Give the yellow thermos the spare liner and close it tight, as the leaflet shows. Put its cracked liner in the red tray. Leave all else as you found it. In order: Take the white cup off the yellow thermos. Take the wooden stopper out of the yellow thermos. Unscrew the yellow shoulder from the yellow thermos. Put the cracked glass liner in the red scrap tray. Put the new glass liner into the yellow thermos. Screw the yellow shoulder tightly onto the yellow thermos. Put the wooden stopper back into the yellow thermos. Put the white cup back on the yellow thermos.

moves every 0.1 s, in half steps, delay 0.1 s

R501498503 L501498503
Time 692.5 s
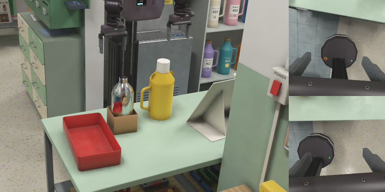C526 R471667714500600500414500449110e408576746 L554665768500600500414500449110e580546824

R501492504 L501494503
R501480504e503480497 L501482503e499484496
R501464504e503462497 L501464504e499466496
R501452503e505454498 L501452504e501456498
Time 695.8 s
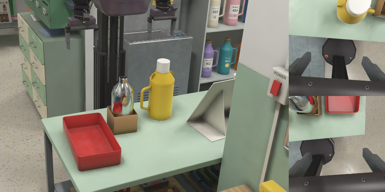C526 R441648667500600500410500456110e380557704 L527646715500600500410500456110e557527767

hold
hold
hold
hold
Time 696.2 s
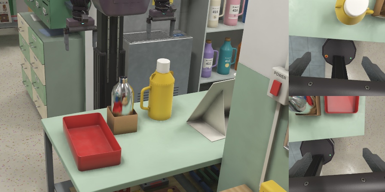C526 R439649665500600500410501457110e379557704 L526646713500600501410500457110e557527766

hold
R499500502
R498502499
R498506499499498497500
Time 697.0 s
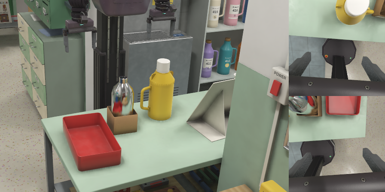C526 R439651665504600498411503454110e377558706 L527646714500600500410500456110e557527767

R499520496493492489500e483508513
R501524496491490488500e483512513
R503524497489488488500e482514515
R507524498488488485500e479518516
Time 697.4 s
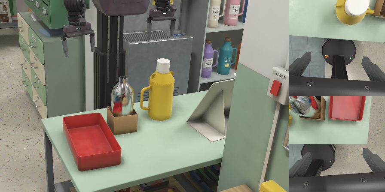C526 R439656663513599493415507447110e373561709 L527646714500600500410500456110e557527767

R511526500489490483500e477522517
R518528502487488483500e478524515
R524528504485488482500e478526515
R530526506484488479500e477532517
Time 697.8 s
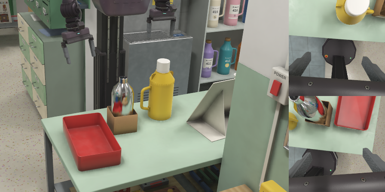C526 R441662663524596487421512440110e369565712 L527646714500600500410500456110e557527767

R535524508484488479500e478534515
R543520511482488479500e481540512
R548518513482490479500e485544507
R553514517482490479500e487546506
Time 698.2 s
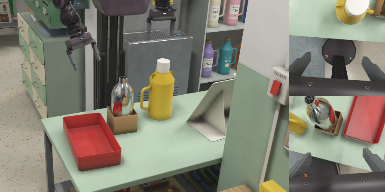C526 R450668664542588477430516430110e364574716 L527646714500600500410500456110e557527767

R555510518482492479500e490548505
R559506519481492481500e494544498
R562502522481494481500e495542496
R561498526481494481500e498544495
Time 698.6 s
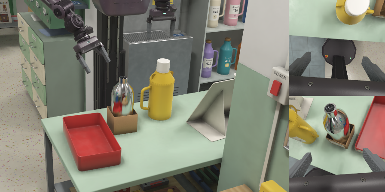C526 R463670667556577469437515424110e362583716 L527646714500600500410500456110e557527767

R559492525483496483500e503540491
R555492526484496486500e507536486
R551492529485498488500
R548490528486498491500
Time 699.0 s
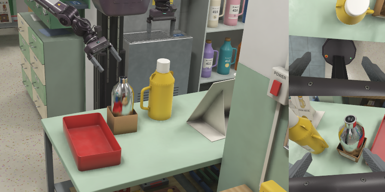C526 R475669672566565462441513420110e363591714 L527646714500600500410500456110e557527767

R542488530488498492500e510534484
R536490530487498493500e514526479
R533488527489500494500e514520479
R528492529491500497500e517518476
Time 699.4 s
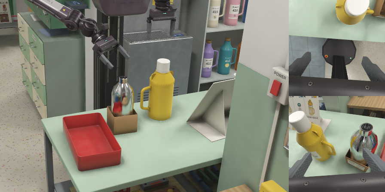C526 R483667677569558458443509419110e364596712 L527646714500600500410500456110e557527767

R522494529492500499500e516514478
R517494523494500500500e512512483
R512496521496500501500e514510484
R508496520495500502500e512506485
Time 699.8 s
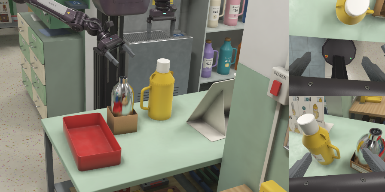C526 R488666682570554454443505418110e368599707 L527646714500600500410500456110e557527766

R507498517495500502500e512506485
R505498515
R504498512497500501500
R502500511
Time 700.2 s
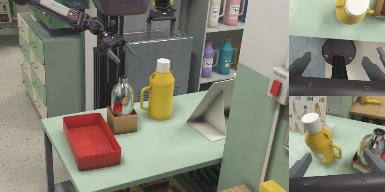C526 R490665685570554453443502418110e370600705 L527646714500600500410500456110e557527766

R501500509497500501500
hold
hold
hold
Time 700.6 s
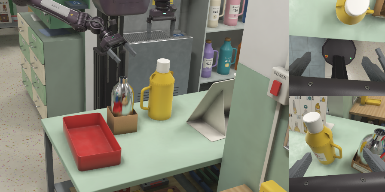C526 R490665686569554452443500418110e370601705 L527646714500600500410500456110e557527766

hold
R502498505
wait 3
R501498504500500500460 L503492492500490500474
R501498504500500500460 L505484479500478500500
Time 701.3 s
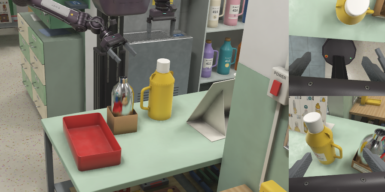C526 R490665686569554452443500418110e370601705 L527646713500600500410500456110e557527766

R501500503500500500460 L506480470500470500500
R501500503 L506480466500464500500
L507484462498462499500
R501498504500500500460 L508490465498462499500
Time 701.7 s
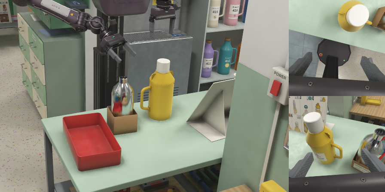C526 R490665686569554452443500418096e370601705 L528642707500600501421500438098e557528765

R501500504500500500460 L508494467500462500500
R501500504500500500467 L505498468500464500500e508522471
L505506468498464499500e516530467
R501498503 L507510469498462499500
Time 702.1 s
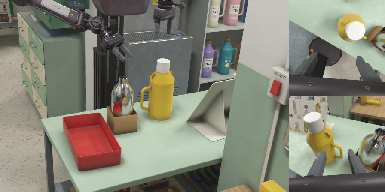C526 R490665686569554452443501418034e370601705 L529641698500600501445501416084e559533758

R501498503 L505514468500462500500
L504520470500462500500e513540462
L504526472497464501500e518544462
L504528472497464501500
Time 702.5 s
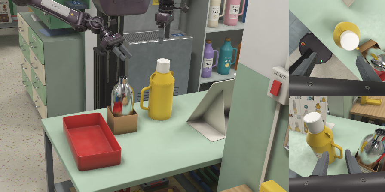C526 R490665686569554452443501418035e370601705 L530645690500600501472501404084e562540751

L504532472500462500500
L503536473500464500500
L502532475498468499500
L502524482498474499500
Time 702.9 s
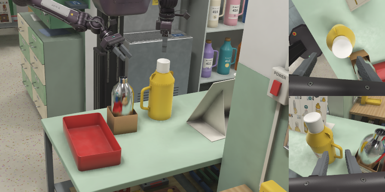C526 R490665686569554452443501418035e370601705 L531652684500600501496501400084e561546745

L503512492498486499500
L502504501
hold
L501498504500500500500
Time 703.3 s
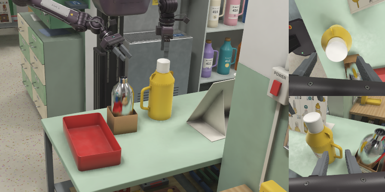C526 R490665686569554452443501418035e370601705 L531656681500600500508500400084e561549743

R501502503 L501500503500498500500
R505514498 L499514502500492500500
R512530491e521512476 L497528503500488500500
R519552483499498502500 L497540503500488500500
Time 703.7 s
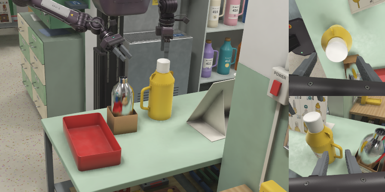C526 R491668686569554452443501418035e372603702 L530658681500600500512500401084e561551741

R525570477 L499548502499488502500
R528582476 L501550503e510540482
R528584474 L501548504e511546481
R528586474 L501540504e504540482
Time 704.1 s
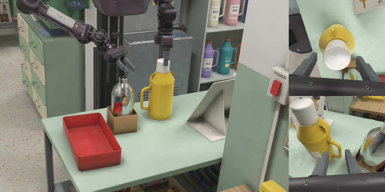C526 R495681681569554452443500418035e380609696 L530667681500600500519500402084e562557739

R528582474 L501532504
R528566476 L501518504
R528548480
R531536479
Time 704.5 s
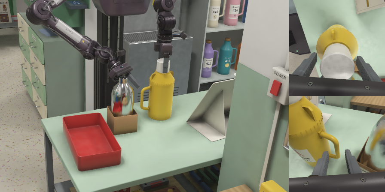C526 R502700674569554453443500418035e393620691 L530674681500600500519500402084e563563736

R533530480e541518487
R531524484e538514488
R526518486e531512492
R513510492
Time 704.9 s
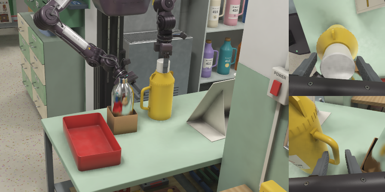C526 R509707669569554452443500418035e401624689 L530674681500600500519500402084e563563736

hold
hold
R501498504500498500466 L501498503500500500461
hold
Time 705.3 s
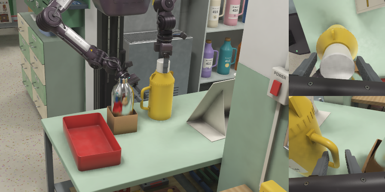C526 R510708668569554453443500418035e401624689 L530674681500600500519500402084e563563736

hold
hold
hold
hold
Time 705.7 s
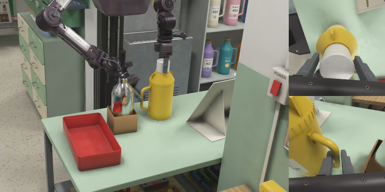C526 R510708668570554453444500417014e401624689 L530674681500600500519500402060e563563736

hold
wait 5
L500498506
L499496508
hold
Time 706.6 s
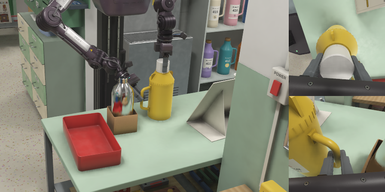C526 R510708668570554453444500417014e401624689 L530674681500600500519500402058e563563737

hold
hold
L501482504
L501462504
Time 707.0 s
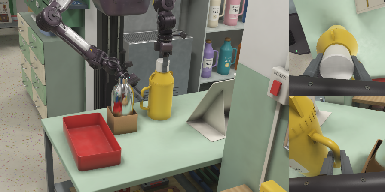C526 R510708668570554453444501417014e401624689 L530673682500600500519500402058e563562737

L501446504
L502440505
L519446511
L542460519
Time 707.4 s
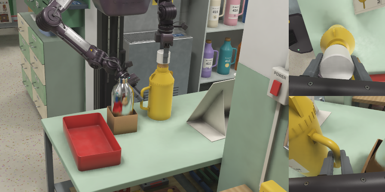C526 R510708668570555453444501417014e401624689 L532661682500600500518500402058e565555741

L571478527
L593492537e563508544
L602500541e576528548
L604508543e574536550
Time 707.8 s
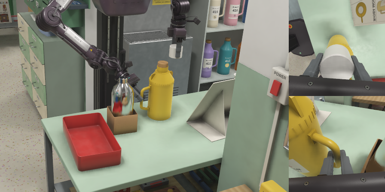C526 R510708668570555453444501417014e401624689 L550658689499600500519500402058e578555752

L598524541e563542544
L587542535e553552536
L568568529e538560518
L548590521e528570504
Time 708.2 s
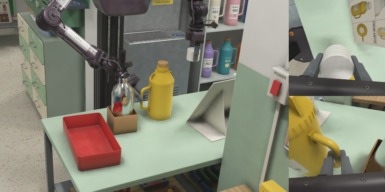C526 R510708668570555453444501417014e401624689 L569668696499600500518500402058e591566760

L526602511e515572488
L509606505e502566477
L501606503e492562469
L497606501e486560467
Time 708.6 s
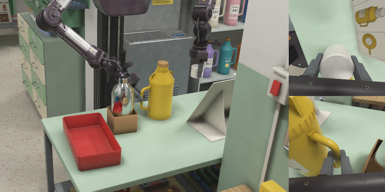C526 R510708668570555453444501417014e401624689 L573691698500600501519501402058e592581757

L497608501
L499608502
L499604502
L499600504
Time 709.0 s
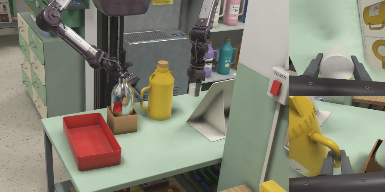C526 R510708668570555453444501417014e401624689 L573713698500600501519501402058e590591752

L499580502
L499556502
L499538502
L499526504498500499520
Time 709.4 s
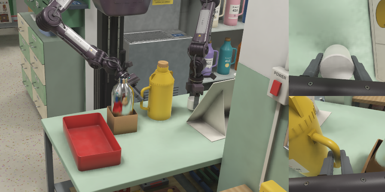C526 R510708668570555453444501417014e401624689 L573730698500600500518500402058e584605748

L499512502
hold
L499498502
hold
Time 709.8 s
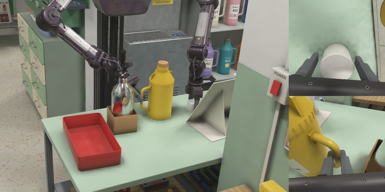C526 R510708668570555453444501417014e401624689 L572732698500600500518500402078e583606748

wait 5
L500498500
hold
hold
hold
L499480502
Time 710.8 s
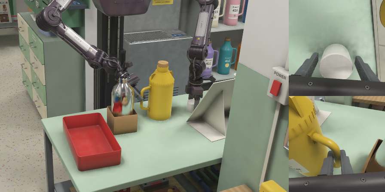C526 R510708668570555453444501417014e401624689 L572732697500600500518500402078e583606748

L499456502500500500488
L501428503
L501408504
L501394503
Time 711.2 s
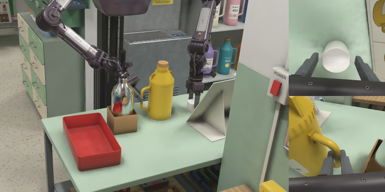C526 R510708668570555453444501417014e401624689 L573720697500600500519500402069e588596751

L499392502
L499392502
L499392504
L496390501
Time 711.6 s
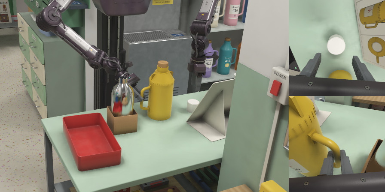C526 R510708668570555453444501417014e401624689 L572697697500600499518499402066e593582757

L488392498e498442512
L471398492e487446500
L454406486
L434422477
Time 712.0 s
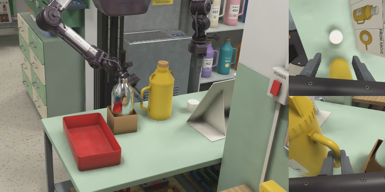C526 R510708668570555453444501417014e401624689 L568674696500600499519499402066e591570759

L419440471
L407464469
L402480465
L402492465
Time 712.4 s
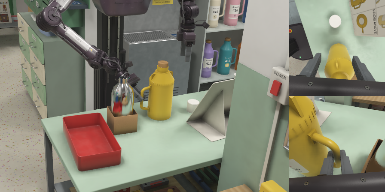C526 R510708668570555453444501417014e401624689 L550663689500600500519500402066e582567749

L408498467
L428500476
L450498484
L477498494
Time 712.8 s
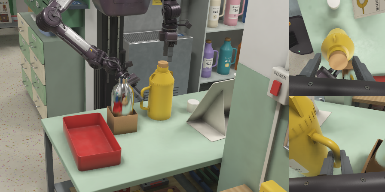C526 R510708668570555453444501417014e401624689 L532662682500600500519500402066e572568740

hold
L501500504
L501500504
hold
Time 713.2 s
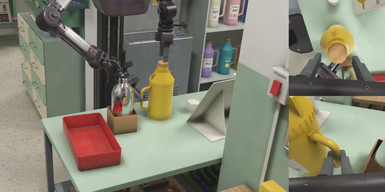C526 R510708668570555453444501417014e401624689 L530662681500600500519500402066e571568739

hold
L500512500
L499526497
L500532500
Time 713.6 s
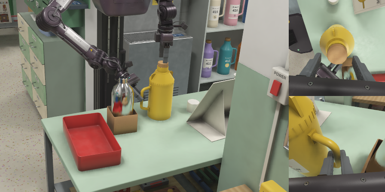C526 R510708668570555453444501417014e401624689 L530665681500600500519500402066e570570738

L499530502
L501518504
hold
hold
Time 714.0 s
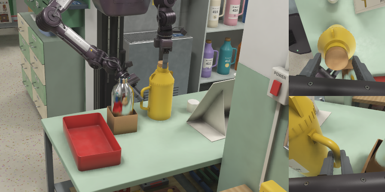C526 R510708668570555453444501417014e401624689 L530669681500600500518500402066e570572737

L499498502500500500467
hold
hold
hold
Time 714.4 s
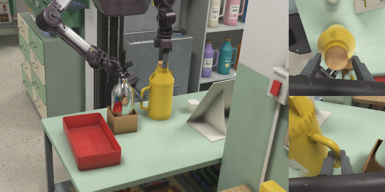C526 R510708668570555453444501417014e401624689 L530669681500600500518500402053e570572737

hold
hold
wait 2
L501482503
L504464506
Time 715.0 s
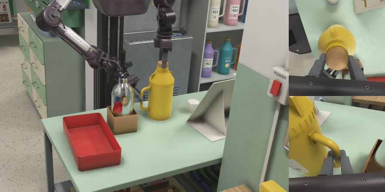C526 R510708668570554453444501417014e401624689 L530669681500600500518500402046e570572737

L517458519
L533464533
L556480552e548480545
L571494568
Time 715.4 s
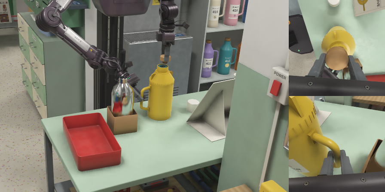C526 R510708668570554453444501417014e401624689 L535661685500600500518500402046e577566745

L578498574
L578500574
L578502574
L576510574
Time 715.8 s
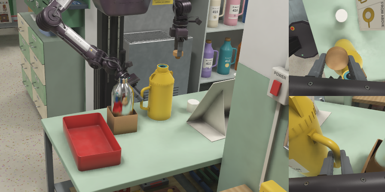C526 R510708668570554453444501417014e401624689 L552661701500600500518500402046e592566762

L574524571
L570538567
L558558557e525526549
L545576546e517530529
